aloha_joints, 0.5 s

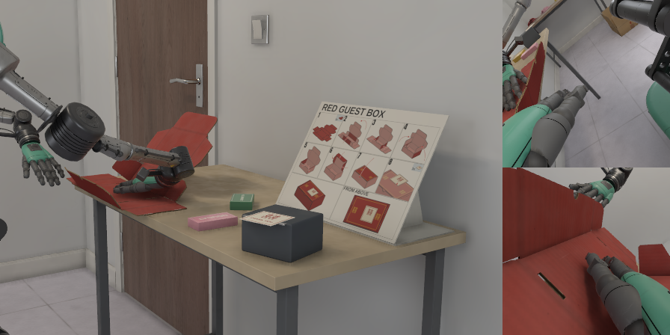R joints 50 23 -52 51 104 -74 -98, 507 -73 709, -5 30 -95, -18 93 31, 29, tips 55 104 74, 27 143 97, 0 153 102, -17 144 98, -40 123 85. L joints 2 66 -22 106 105 -59 -84, 338 250 735, 0 -13 -99, -3 99 -13, 30, tips 56 -104 74, 26 -143 97, 5 -153 102, -17 -141 102, -39 -123 85. Torso joints 241. Base. Camera -251 -1623 1146, 58 80 -18, 81 -59 1
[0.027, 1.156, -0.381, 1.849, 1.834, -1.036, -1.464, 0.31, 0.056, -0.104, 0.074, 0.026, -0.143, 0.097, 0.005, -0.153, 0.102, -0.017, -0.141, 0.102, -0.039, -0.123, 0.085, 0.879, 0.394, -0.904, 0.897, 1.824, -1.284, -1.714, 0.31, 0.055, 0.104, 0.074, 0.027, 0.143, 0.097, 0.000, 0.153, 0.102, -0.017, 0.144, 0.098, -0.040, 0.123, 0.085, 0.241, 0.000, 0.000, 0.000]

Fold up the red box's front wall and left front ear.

[0.030, 1.155, -0.382, 1.847, 1.833, -1.039, -1.463, 0.31, 0.056, -0.104, 0.074, 0.026, -0.143, 0.097, 0.005, -0.154, 0.102, -0.018, -0.145, 0.098, -0.039, -0.122, 0.086, 0.878, 0.399, -0.944, 0.921, 1.771, -1.289, -1.705, 0.15, 0.055, 0.104, 0.074, 0.026, 0.140, 0.101, 0.016, 0.133, 0.119, -0.018, 0.143, 0.099, -0.040, 0.122, 0.085, 0.241, 0.000, 0.000, 0.000]
